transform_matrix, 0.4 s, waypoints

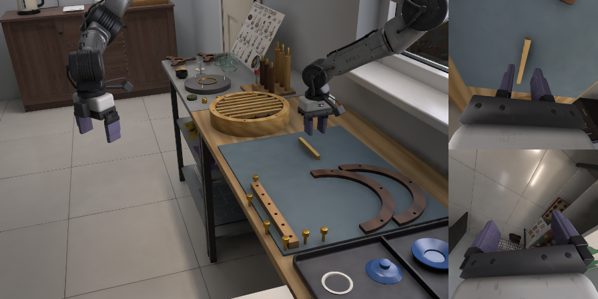R 558 -85 198, 0 0 -100, 0 100 0, 94. L 74 301 95, 0 0 -100, 77 -64 0, 32. Base. Camera 1213 772 669, -72 -51 -46, -56 83 -4
right matrix: -1.000 0.000 0.000 0.558 0.000 1.000 0.000 -0.085 0.000 0.000 -1.000 0.198; gripper: 0.094
left matrix: 0.640 0.768 -0.001 0.074 0.768 -0.640 -0.002 0.301 -0.002 0.000 -1.000 0.095; gripper: 0.032
base: 0.000 0.000 0.000

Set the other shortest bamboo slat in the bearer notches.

left matrix: 0.641 0.767 -0.001 0.061 0.767 -0.641 -0.001 0.284 -0.002 0.000 -1.000 0.051
